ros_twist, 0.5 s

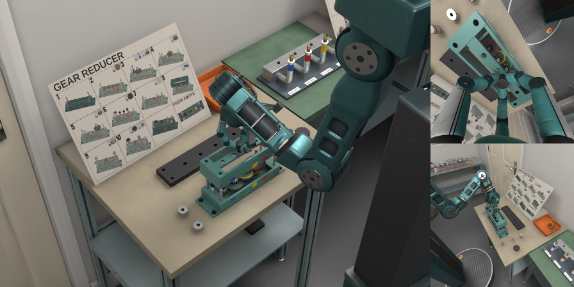R 394 57 163, 0 0 -100, -50 86 0, 15, tips 0 -15 151, 14 8 151, -13 8 151. Base. Camera -499 666 1243, 61 -36 -71, -53 -85 -1

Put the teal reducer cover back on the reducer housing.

twist: {linear: {x: 0.001, y: -0.001, z: -0.017}, angular: {x: -0.02, y: -0.01, z: -0.02}}
gripper: {position: 0.011}
thumb: {thumb_x: 0.000, thumb_y: 0.000, thumb_z: 0.000}
index: {index_x: 0.000, index_y: 0.000, index_z: 0.000}
middle: {middle_x: 0.000, middle_y: 0.000, middle_z: 0.000}
cmd_vel: {linear: {x: 0.000, y: 0.000}, angular: {z: 0.000}}
